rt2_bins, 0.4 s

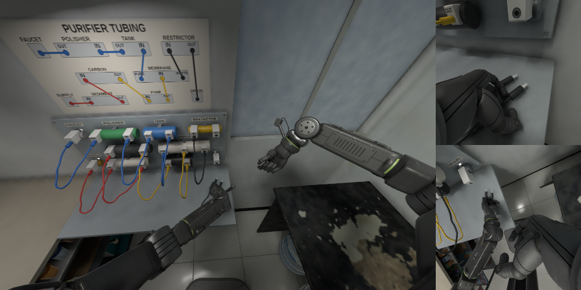R 459 -144 329, -41 86 -31, 27 -22 -94, 14, tips 14 21 91, 14 58 91, 6 36 62, -9 34 55, -18 33 49. L 563 -17 -2, 42 -36 -84, -65 -76 0, 15, tips 14 -20 90, 14 -59 91, 6 -37 62, -8 -34 56, -18 -33 50. Base. Head 0 44. Camera 136 -2 746, 72 0 -69, 0 -100 0

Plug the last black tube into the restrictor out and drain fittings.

0 128 128 128 128 128 128 210 128 128 128 128 128 128 128 128 128 128 128 128 128 128 128 129 127 128 128 128 128 228 128 124 128 128 131 128 128 128 128 128 128 128 128 128 128 128 128 128 128 128
